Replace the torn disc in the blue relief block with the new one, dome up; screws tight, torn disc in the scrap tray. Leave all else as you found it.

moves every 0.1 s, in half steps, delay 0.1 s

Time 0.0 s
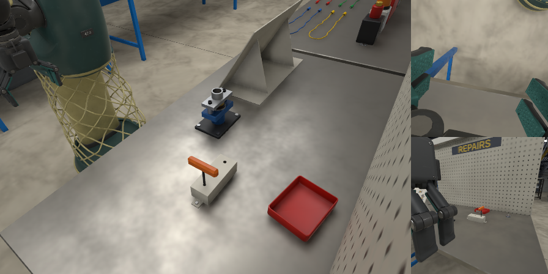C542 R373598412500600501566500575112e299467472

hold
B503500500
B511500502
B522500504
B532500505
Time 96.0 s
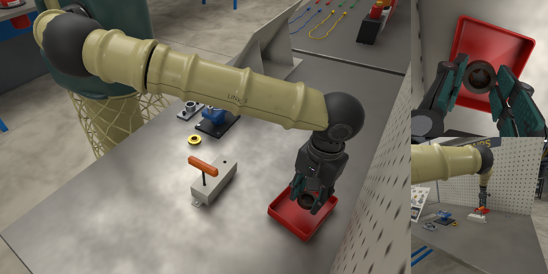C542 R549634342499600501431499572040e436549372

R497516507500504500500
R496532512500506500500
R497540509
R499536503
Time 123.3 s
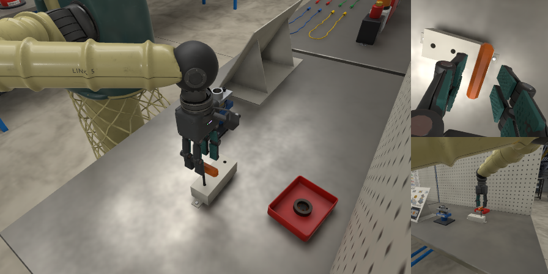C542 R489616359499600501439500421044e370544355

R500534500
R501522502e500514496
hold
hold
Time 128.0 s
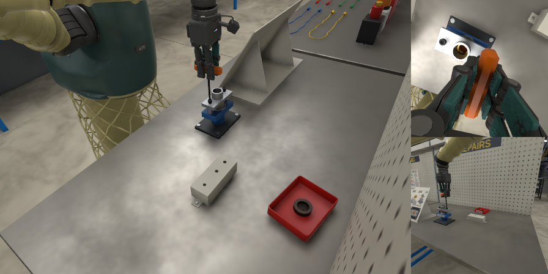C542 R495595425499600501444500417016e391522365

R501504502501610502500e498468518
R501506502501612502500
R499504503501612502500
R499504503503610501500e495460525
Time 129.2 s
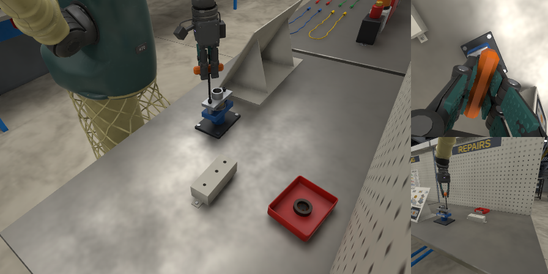C542 R495595424500600501492499600016e389494385

R500504500500616500500
R500504500498614501500e516438576
R500504500498616501500
R500504500498616501500e523440590
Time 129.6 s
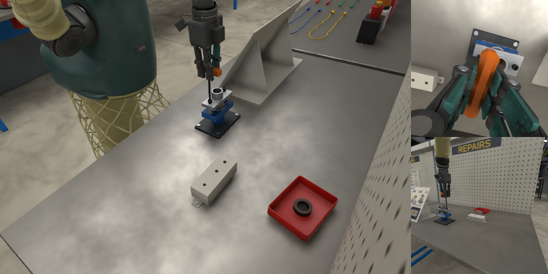C542 R495595424500600501571500571017e391481399

R497504499498616501500
R497504499498616501500e529448600
R498504501498616501500
R498504501498616501500e539458608
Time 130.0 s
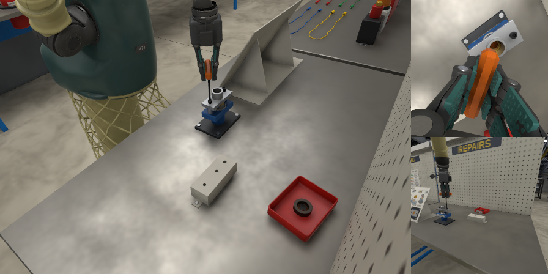C542 R495595424500600500600500491017e395469419

R498504501499616503500
R498504501499614503500e545472614
R498504501498614501500e547480613
R499504503497616502500
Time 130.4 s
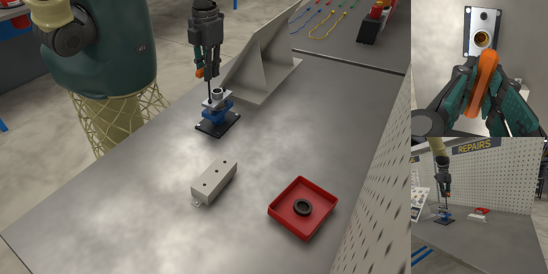C542 R495595424500600501558501419016e403461441

R499504503498616504500e555492614
R499504503498598504500
R498504501499552503500
hold
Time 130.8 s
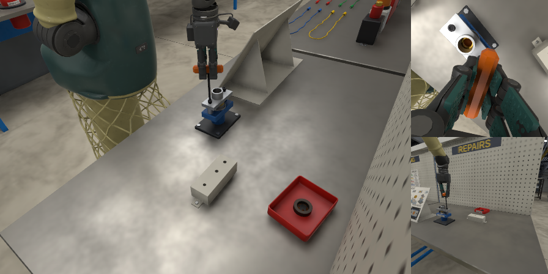C542 R495595424499600501486500401016e412459464

hold
R498500501500484500500e506500513
R499494503498468501500
R499488503498454501500
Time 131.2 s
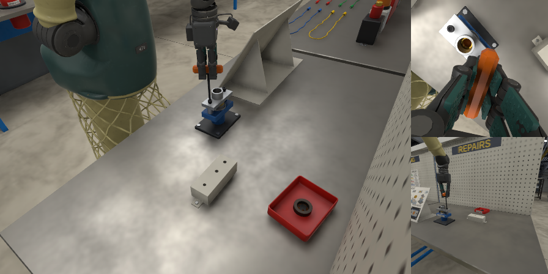C542 R495595424500600501492501400016e413459466

R500486500500444500500e465498442
R499490498503420501500e452502407
R499496498503398501500e451508391
R500498500502388499500e454516389
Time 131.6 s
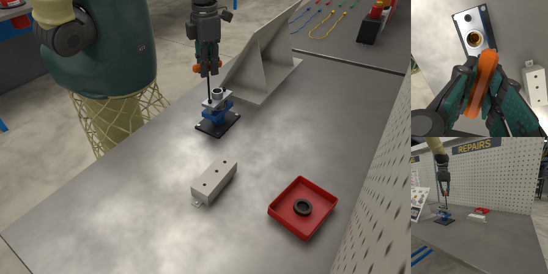C542 R494593424499600500542501409016e407458456

R501500502500386500500e458524387
R500498500500386500500
R502500499502386499500e466538389
R502500499502386499500e470544391
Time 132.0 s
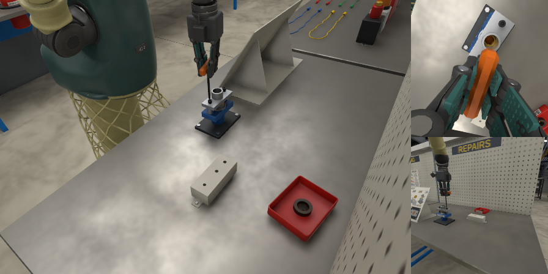C542 R494593424499600500596501473016e398463432

R500500500500386500500e473550396
R501500502500386500500
R501500502500386500500e482558407
R503500501500386500500
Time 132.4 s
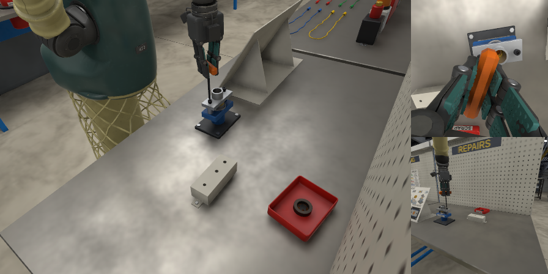C542 R495593424499600501583500555016e392473410

R502500499500386500500e488562419
R501500502500386500500
R501500502500388500500e494560435
R501500502500398500500
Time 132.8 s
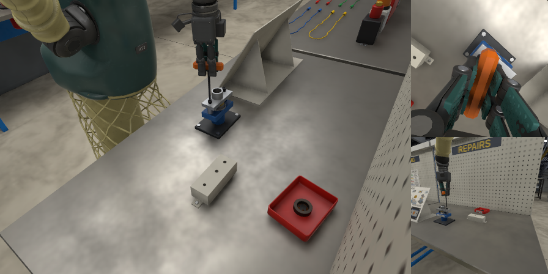C542 R495593424499600500512500599016e389486392

R500502500501408502500e499534465
R499500503501408502500
R500498504500400500500
R501500502500392500500e499552458
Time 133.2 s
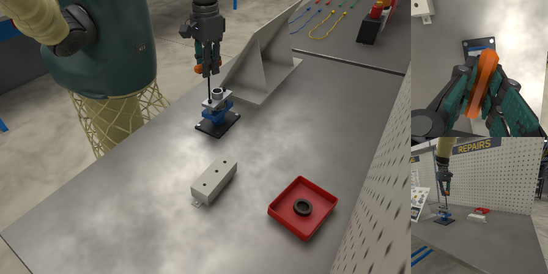C542 R495593425499600501443499582016e389495383

R500500500502392499500
R500502500502392499500e502550463
R499500503500390500500e504546466
R499500503500390500500
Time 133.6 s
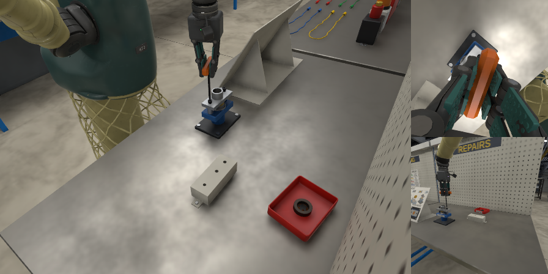C542 R495593424499600501401499514016e389506375

R501500502500392500500e504544473
R500500500500390500500
R500500500500390500500e505542475
R499500503500394500500
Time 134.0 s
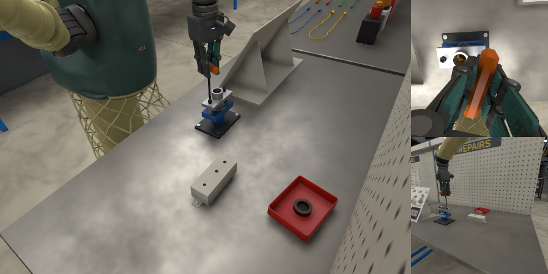C542 R495593424499600501423500436016e390515369

R499500503500406500500e505534482
R498500501500422500500
R500502500500446500500
R500504500500464500500
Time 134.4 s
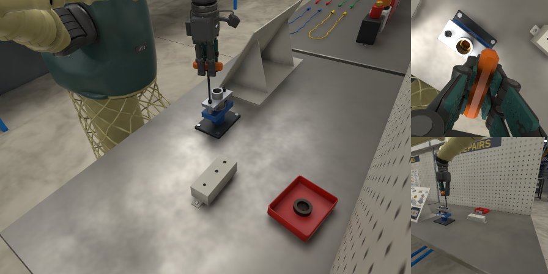C542 R494593425499600501477501403016e391523365

R501504502500482500500
R501506502500494500500
R501510502
R499514503
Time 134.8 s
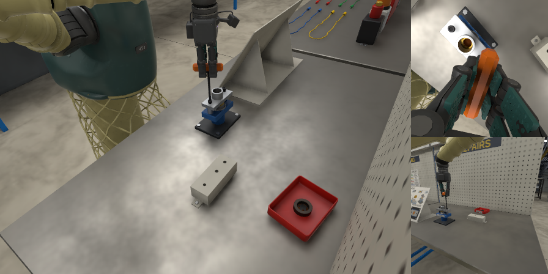C542 R495595425499600501489501401016e391524364

R501512502
hold
hold
R500504500500530500500e498498501
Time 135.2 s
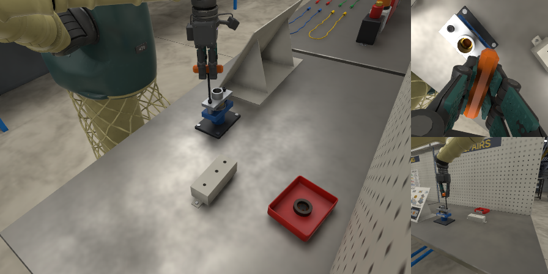C542 R495596425499600500489500401016e392524364

R498504501500564500500
R499506503500588500500e498478511
R501506502501602502500
R501506502501606502500
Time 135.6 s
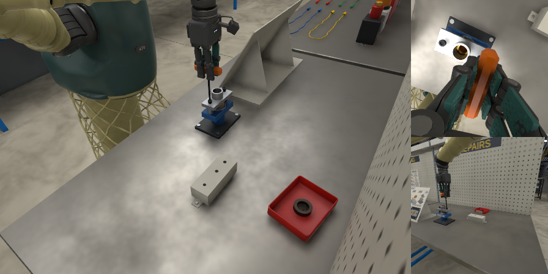C542 R495596425499600500442500418016e391521366

R501506502501608502500e496466519
R499506503501608502500
R501506502503608501500e497464521
R501506502503610501500
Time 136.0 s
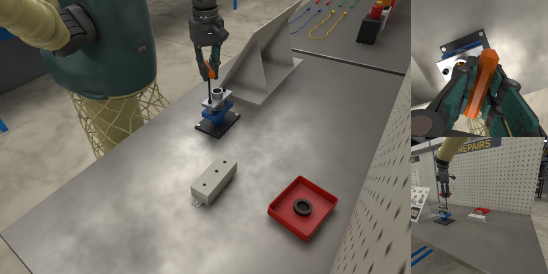C542 R495596425499600501401499484016e390513371

R501504502500610500500e499460527
R501504502500610500500
R500504500502612499500
R500504500502614499500e500450540
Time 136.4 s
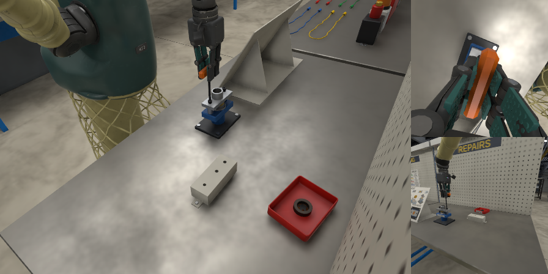C542 R495596424500600501421499561017e389504377

R501504502500614500500
R501504502501614502500e509446551
R500504500500614500500
R500504500500614500500e510442563
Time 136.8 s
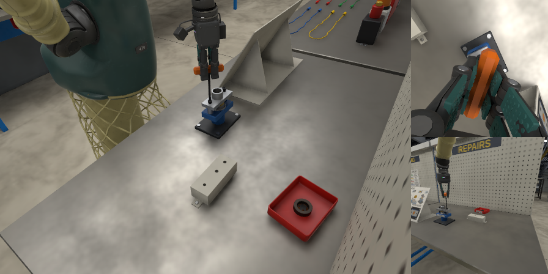C542 R495596424500600501495499600016e389492386

R500504500498614501500
R500504500499614503500e518440576
R500504500498614501500
R497504499498612501500e523444587
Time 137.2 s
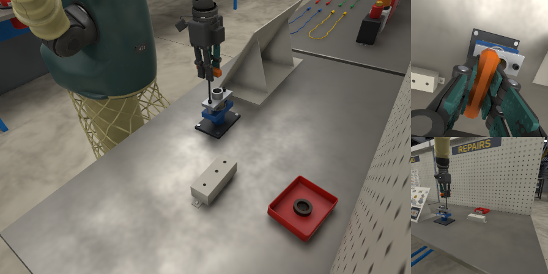C542 R495596424500600501571500570016e391479401

R497504499498614501500
R498504501498614501500e531450599
R498504501499612503500
R497504502499612503500
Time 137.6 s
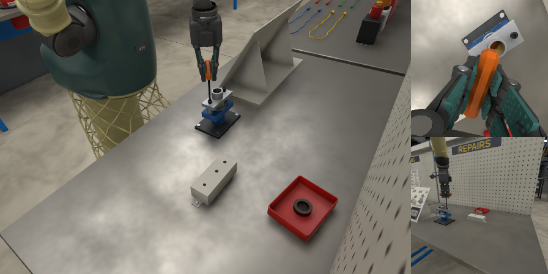C542 R495596424500600500600500493016e396468420

R498504504498614501500e542466613
R499504503497614502500
R499504503499612503500e549482612
R499504503499612503500e549488609
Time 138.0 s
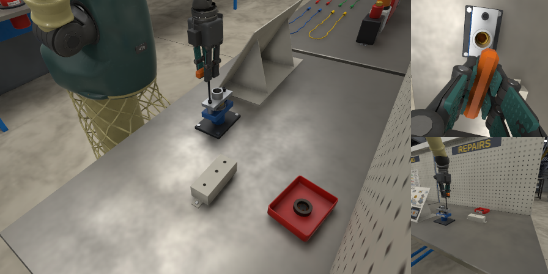C542 R495596424500600501560501420016e404461443

R499504503499614503500
R499504503498598504500e548500595
R499504503498568504500
R498500501
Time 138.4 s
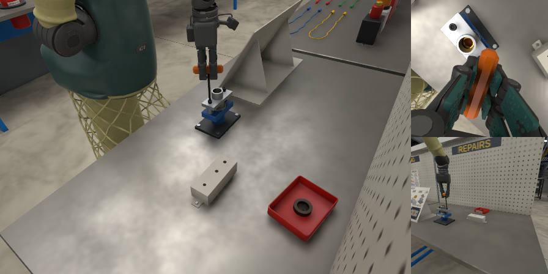C542 R495596424499600500489500401016e412459464

R498496501500492500500
R498490501500464500500
R500484500500450500500
R500486500500430500500e464498433
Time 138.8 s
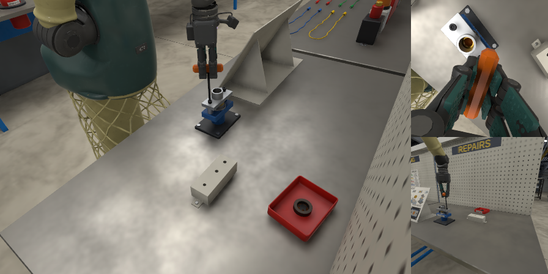C542 R495594424500600500499500400016e412459466

R499494498500406500500e455504405
R499498498500390500500
R499500498503386501500e458520387
R501500502503386501500e460526383
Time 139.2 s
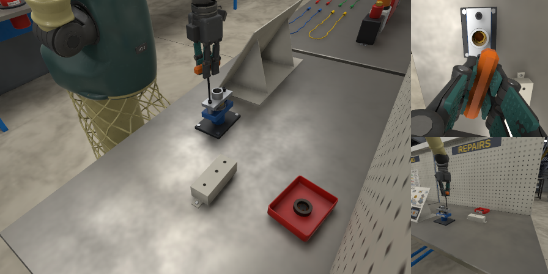C542 R494593424499600500566500425016e403459448

R500500500500386500500e463534388
R502500499500386500500
R500500500500388500500e469546394
R501500502500386500500
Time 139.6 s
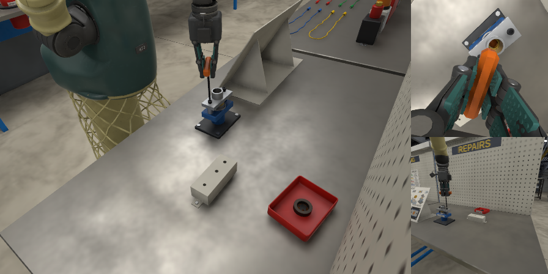C542 R495593424499600500600501501016e396466424

R500500500502384499500e477556403
R502500499503386501500e482560407
R503500501500386500500e487562413
R501500502500386500500
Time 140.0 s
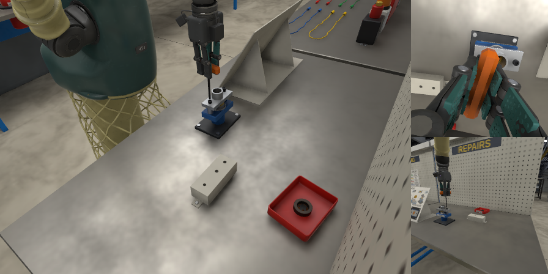C542 R495593424499600501564500577016e391478403

R501500502500386500500e491560432
R501500502500388500500e494562435
R501500502500386500500
R501500502500386500500e500556448
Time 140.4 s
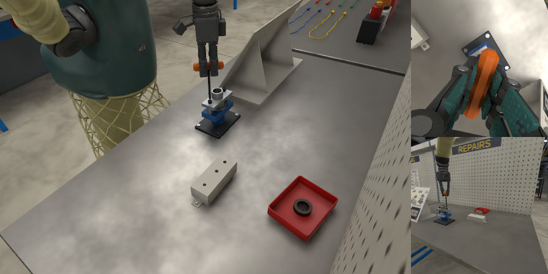C542 R495593424499600501484499599016e389491387

R499500503500388500500
R499500503500392500500e502552458
R499500503500390500500
R500500500500392500500e503548467
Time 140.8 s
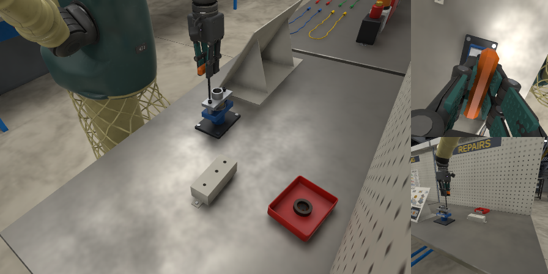C542 R495593425499600500416499553016e389503377

R501500502501392502500
R501500502501390502500e505546471
R499500503500390500500
R498500501502392499500e503542475
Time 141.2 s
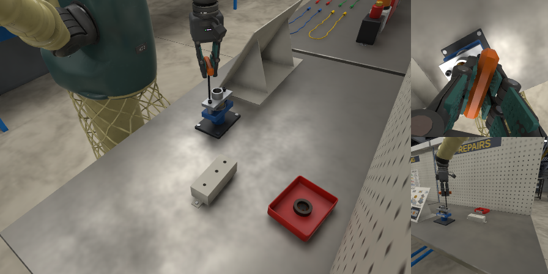C542 R495593425498600501403499474016e390513371

R498500501502394499500
R501500502500398500500e507538481
R501500502500410500500
R501500502500426500500
